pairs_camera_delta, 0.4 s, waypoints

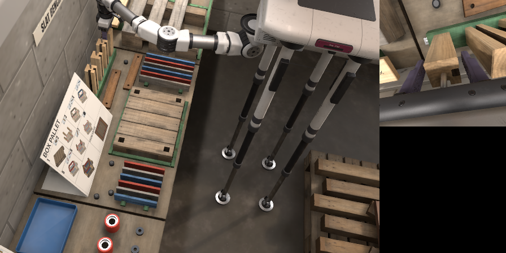R -400 -445 2004, -12 57 81, -17 79 -59, 64. Base. Camera 1583, 12 -57 -81

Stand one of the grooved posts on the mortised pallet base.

position x=+0 y=+0 z=-1 grip=-31 | base forward=+0 left=+0 turn_left=+0.0
